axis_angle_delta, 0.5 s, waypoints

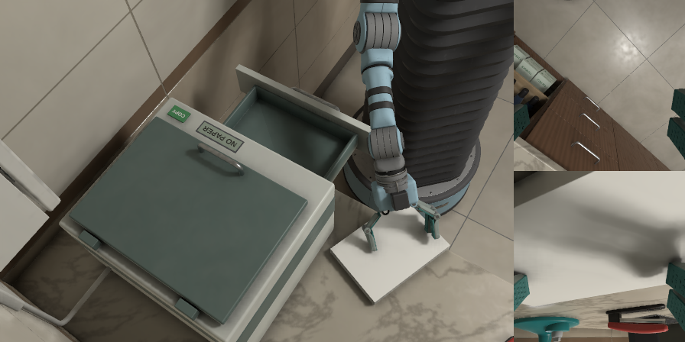R 599 -304 31, 66 5 -75, -2 100 5, 120. L 549 214 261, 0 0 -100, 0 100 0, 120. Camera 981 -569 1141, -49 -1 -87, 18 98 -11

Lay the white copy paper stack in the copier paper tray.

right position: -0.7 1.6 -1.0; rotation: 0.08 0.12 -0.99 21.6; gripper: 12.0
left position: 0.3 -0.2 -0.1; rotation: 0.16 0.97 -0.19 0.2
